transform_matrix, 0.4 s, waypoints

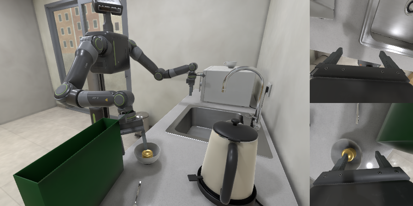R 479 -549 973, 24 -17 -95, -90 -42 -15, 81. L 641 234 1024, 0 0 -100, 0 -100 0, 110. Camera 712 -1007 1342, -28 90 -32, 95 30 -1
right matrix: 0.374 -0.895 0.241 0.479 -0.891 -0.419 -0.173 -0.549 0.256 -0.150 -0.955 0.973; gripper: 0.081
left matrix: 1.000 0.000 -0.002 0.641 0.000 -1.000 0.002 0.234 -0.002 -0.002 -1.000 1.024; gripper: 0.110

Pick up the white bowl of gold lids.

right matrix: 0.375 -0.895 0.240 0.481 -0.892 -0.419 -0.171 -0.551 0.254 -0.150 -0.956 0.955; gripper: 0.069
left matrix: 1.000 0.000 -0.001 0.640 0.000 -1.000 0.001 0.234 -0.001 -0.001 -1.000 1.024
